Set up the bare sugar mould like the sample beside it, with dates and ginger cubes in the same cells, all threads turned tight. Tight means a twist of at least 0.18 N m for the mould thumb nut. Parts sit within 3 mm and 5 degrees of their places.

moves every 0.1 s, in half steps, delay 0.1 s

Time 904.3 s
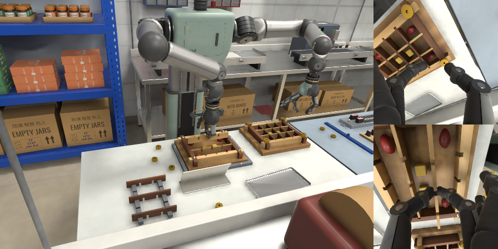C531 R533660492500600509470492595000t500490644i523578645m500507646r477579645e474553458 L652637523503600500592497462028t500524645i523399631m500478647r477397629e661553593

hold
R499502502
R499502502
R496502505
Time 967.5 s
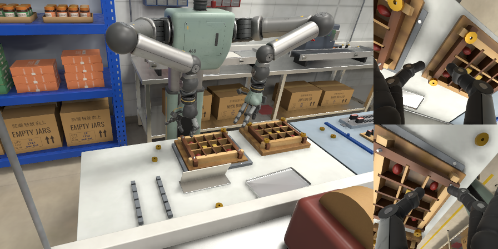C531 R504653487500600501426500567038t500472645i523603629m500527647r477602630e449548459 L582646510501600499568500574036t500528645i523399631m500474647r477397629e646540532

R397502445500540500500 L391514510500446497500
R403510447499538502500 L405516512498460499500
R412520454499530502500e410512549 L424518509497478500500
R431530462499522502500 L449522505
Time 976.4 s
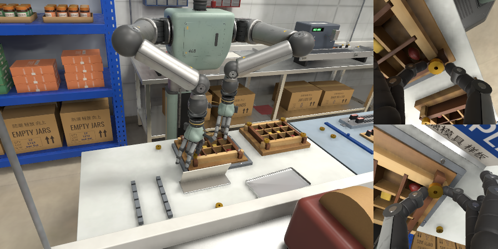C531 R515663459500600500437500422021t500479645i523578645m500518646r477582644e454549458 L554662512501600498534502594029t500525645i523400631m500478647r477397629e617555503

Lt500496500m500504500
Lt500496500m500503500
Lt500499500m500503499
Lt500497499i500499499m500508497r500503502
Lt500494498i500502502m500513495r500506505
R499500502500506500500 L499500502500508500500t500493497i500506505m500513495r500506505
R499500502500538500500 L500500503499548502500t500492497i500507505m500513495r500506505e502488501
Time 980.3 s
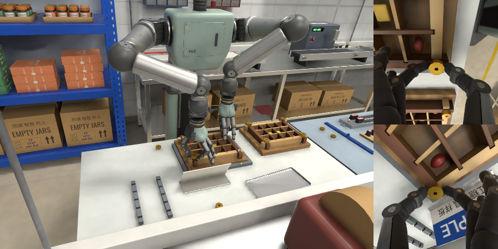C531 R515664459499600500596501471025t500477645i523577645m500520647r477582644e449563458 L554662512502600498481502598025t500523644i523422645m500480647r477422645e606540500

Rt500496500i500503499m500504500r500503499 Lt500503500
Rt500498500i500513493r500511493 Li500489494m500497500r500488494
R500496503500494500500i500514492r500514490 L500498503500492500500t500500501i500487493r500484491
R500492503500464500500i500514492r500511492 L500494503501452498500i500483490r500484489
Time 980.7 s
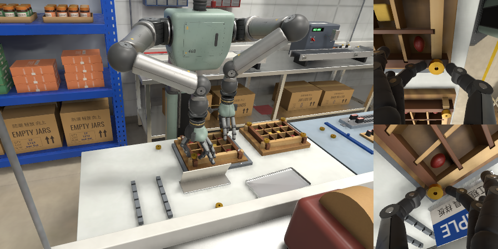C531 R516664459499600500596501471033t500473645i523581643m500524647r477587641e449563458 L554662512502600498481502598032t500527644i523418643m500477647r477417643e606540500

R500490503499430502500i500512492r500509493 L500490503501408498500i500487491r500489491
R500492503499414502500i500510492 L500492503501390498500i500491493r500493494
R500496503500410500500i500507494e510480497 L502496504502384497500i500495495r500492493
R500498503500410500500i500505496r500505496 L500500503502384497500e515516503
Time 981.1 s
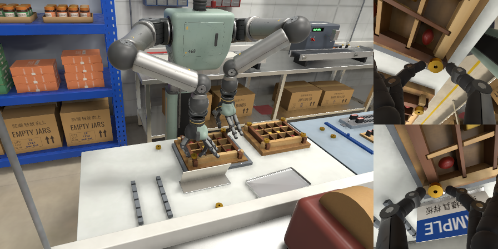C531 R515663459499600499599501515033t500473645i523597633m500525647r477595636e450560458 L554661512502600500431502572033t500526645i523401632m500475647r477404635e609542501

R500498503500410500500r500505496 L500500503502384497500i500498498r500496496
R500498503500412500500 L500498500501386498500r500497497
R500498503500410500500r500504497 L502500501501384498500r500497497e523516509
R499498502500410500500r500504496 L500500503502384497500
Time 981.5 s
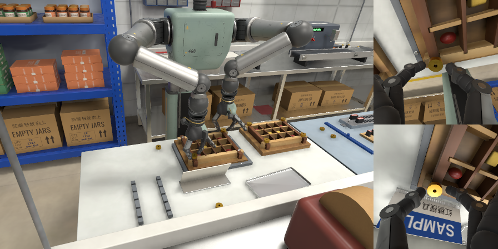C531 R516663459500600500568500573033t500473645i523603629m500525647r477598634e451556458 L555661512501600502400502493033t500526645i523398629m500475647r477400632e613546502

R499498502500410500500r500504496 L500498503502384497500
R498500503499410502500 L500498503501384496500
R500498503497410500500e510480500 L499500502501384496500r500496496e515518506
R499498502500412500500 L500500503502386497500
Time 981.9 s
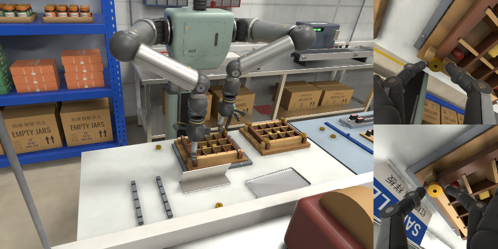C531 R515663459500600500506500600033t500473645i523603629m500525647r477602630e452553458 L555661512499600502442502419033t500526645i523398629m500475647r477400631e617550504

R499498502500412500500 L499498502501386498500e516516509
R499498502500412500500 L499498502501388498500
R499498502500410500500e512480501 L500500503502386497500e511516505
R500498500500412500500 L499500504502386497500
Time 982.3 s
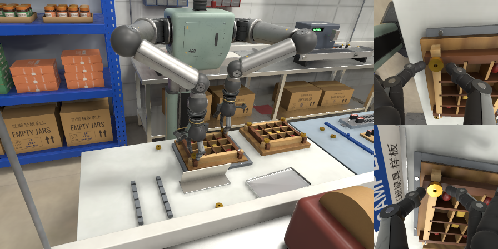C531 R515663459501600500442500581033t500473645i523603629m500525647r477602629e453549458 L554661512497600501525502403033t500526645i523398629m500475647r477400631e620554505

R500498503500412500500e507494500 L499500504502386497500
R499498502500410500500e500504500 L500500503502384497500e506512502
R499498502500412500500 L499498502501384496500
R499498502498412499500e500504500 L499498502501386496500
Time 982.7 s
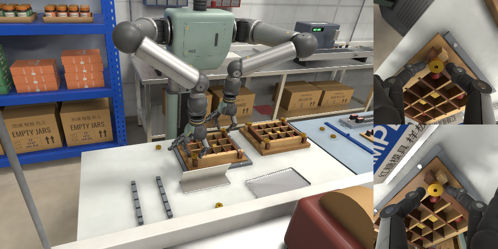C531 R515662459501600501404500527033t500473645i523603629m500525647r477602629e454547458 L554661512497600499590502457033t500526645i523398629m500475647r477400631e622557506

R502498501498410499500 L499500502501386498500
R500500503499410502500 L502500501501384498500e503510502
R502498501499412502500e506504499 L500498503502384497500
R500498500500412500500e496514499 L500500503501386496500
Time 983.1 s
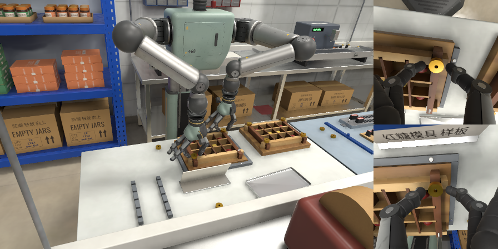C531 R515662459500600501408501460033t500473645i523603629m500525647r477602629e456545458 L554661512499600497591502541033t500526645i523398629m500475647r477400631e621560506

R497500500500418500500 L499500502501394496500
R499498502500450500500 L499498502501434498500
R500498503500482500500
R500498503
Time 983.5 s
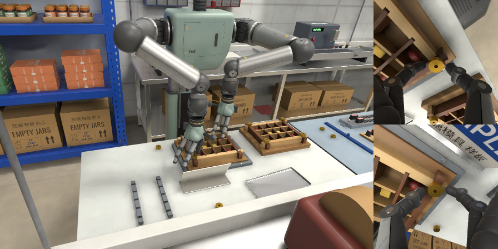C531 R515662459500600501442501418033t500473645i523603629m500525647r477602629e456546458 L554661512501600498542502591033t500526645i523398629m500475647r477400631e620562505

L500498503
hold
hold
L499498502
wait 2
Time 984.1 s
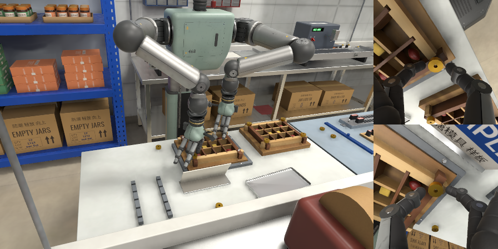C531 R515662459500600501443501418033t500473645i523603629m500525647r477602629e456546458 L554661512501600498541502591033t500526645i523398629m500475647r477400631e620562505

R499502502500502500500 L499504502
R499506502t500503500m500498500 L497508500500502500500t500498500m500502500r500498498
R499504502500502500500t500506500m500495500 L497506500t500495500m500506500
Rm500495500 Lt500495500
Rt500506500m500495500 Lt500495500m500506500r500497497
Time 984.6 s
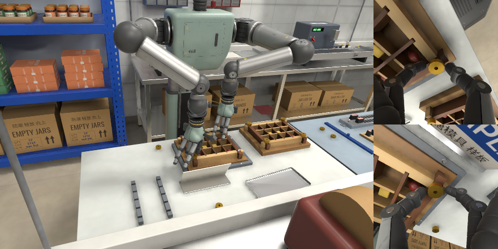C531 R515663459500600501442501418030t500476645i523603629m500523647r477602629e456546458 L554662512501600498541501591030t500525645i523398629m500477647r477400632e620563505

Rt500502499m500498499 Lt500498499m500503499r500497497
Rt500505498i500498501m500493498r500497503 Lt500495498i500502502m500507497r500498499
Rt500508497i500495505m500488496r500494505 Lt500493497i500504504m500512495r500502501
Ri500494505m500488496r500494505 Lt500492497i500506505r500505504
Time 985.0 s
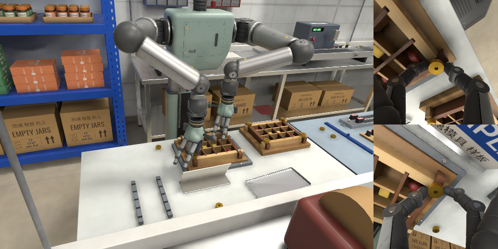C531 R515663459500600501442501418023t500478645i523601631m500519646r477601630e456546458 L554662512501600498541501591023t500522645i523398630m500481646r477401632e620563505

R500498503500506500500t500510497i500494505m500488496r500494505 L502498501497510500500t500491497i500506505m500512496r500506505
R500498503500538500500i500494505m500488496r500494505 L500498503499550502500i500506505r500506505
R499498502500570500500i500493505r500493505 L499498502499590502500i500507505r500507505e500486500
R499498502500586500500i500493505r500493505 L499498502499610502500i500507505r500505503
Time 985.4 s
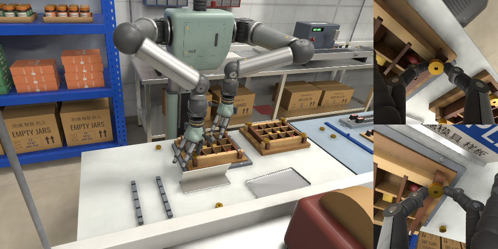C531 R515664459500600501427501431022t500479645i523594636m500519646r477594636e455547458 L554662512500600498563502577022t500521644i523405635m500482646r477407637e620563505

R499498502500588500500r500493504 L499498502498614503500i500507504
R499498502498588499500i500495503r500493504 L499498502498614503500i500507504r500503502e508486503
R500498503498588499500 L500496500498614503500i500507504r500505503
R499498504500588500500r500494503 L499498502499614502500i500507504
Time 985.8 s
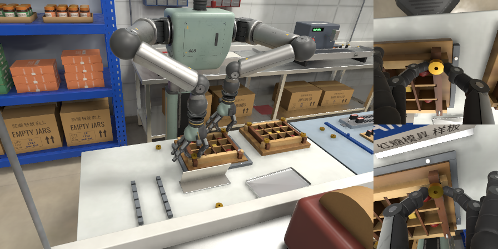C531 R515663459501600500400501491022t500479645i523587641m500519646r477585642e452552458 L554662512498600498600502502022t500521644i523414641m500482646r477412640e621560505

R498498503500588500500i500497501 L497498500499612502500i500506503r500502501e497484498
R499498502500588500500 L497496500498612503500r500502501
R499498504501588498500i500497502r500496502 L499498502498614503500i500503501r500502501
R499498504500588500500i500495502 L497498500498616503500e494480498
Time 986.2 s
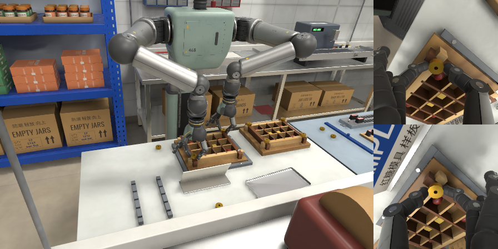C531 R515664459501600500417500555022t500479645i523583643m500519646r477581644e450556458 L554662512498600499567501426022t500521644i523420644m500482646r477416643e620557505

R499498504500588500500e499512502 L497496500499614502500
R499496504500588500500i500498501 L497496500499614502500
R500498503500588500500i500498501 L497498500498614503500
R499498504500590500500 L497496500499616504500
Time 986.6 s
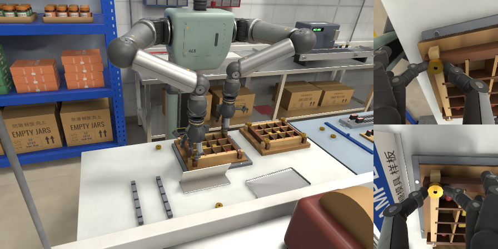C531 R515664459500600500469500595021t500479645i523580645m500518646r477578645e449559458 L554663512499600501487501401022t500520644i523422645m500481647r477417643e618552504

R499498504498588499500 L499496502499614502500
R500498503498586499500e500512500 L497496500498612503500e479480492
R502498504501588498500e506498499 L496496502498614503500
R502498504501588498500e508492499 L499496502498614503500
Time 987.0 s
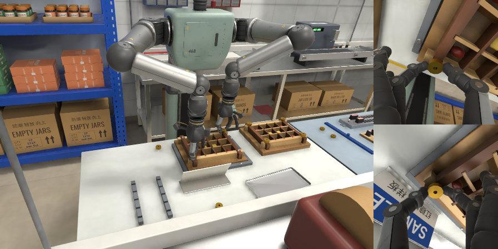C531 R515664459500600499535501594021t500479645i523578645m500518646r477578645e448563459 L554662512500600502416502445022t500520644i523422645m500480647r477417643e614549502

R502498504500588500500 L499496502498614503500t500494498i500501500m500515494r500502500
R502498504500588500500e508500499 L499498502498614503500
R502498504500588500500e507486497 L497496500498614503500m500514495r500502501
R502496504500588500500 L497496500499614502500r500503501
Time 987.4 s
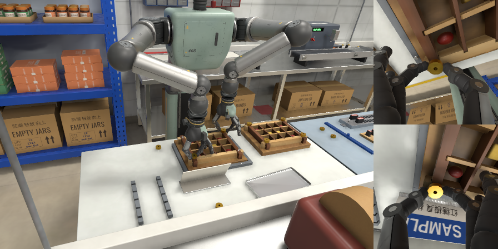C531 R515664459499600499586501552021t500479645i523578645m500518646r477578645e449562458 L554663512502600501404502529022t500520644i523423645m500481646r477420644e610545501

R502496504500588500500 L499496502499614502500e484478495
R500498503500588497500e500496500 L499496502498614503500
R500498503500582497500t500507498m500491497e506492499 L499498502498604503500t500494498m500510496
R502496504500550500500t500502499m500497499 L500496503499566502500t500498499m500502499r500499500
